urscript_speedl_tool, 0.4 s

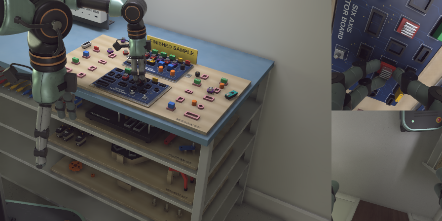R -174 515 676, 0 100 0, 13 0 99, 126, tips 0 -75 146, 12 74 147, -12 74 147. L -33 755 1326, 13 99 -8, 15 6 99, 11, tips 0 16 146, 12 -16 147, -12 -9 145. Base. Camera 1584, 4 55 83, 100 -6 0

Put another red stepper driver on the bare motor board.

speedl(in_tool([0.000, 0.000, 0.000, 0.00, 0.00, 0.00]), a=5) # right
rq_move(0) # right
set_thumb([0.000, 0.000, 0.000]) # right
set_index([0.000, 0.000, 0.000]) # right
set_middle([0.000, 0.000, 0.000]) # right
speedl(in_tool([-0.001, 0.000, 0.010, 0.00, 0.00, 0.00]), a=5) # left
rq_move(255) # left
set_thumb([0.000, -0.004, 0.000]) # left
set_index([0.000, 0.000, 0.000]) # left
set_middle([0.000, 0.003, 0.000]) # left
set_base([0.000, 0.000, 0.000])
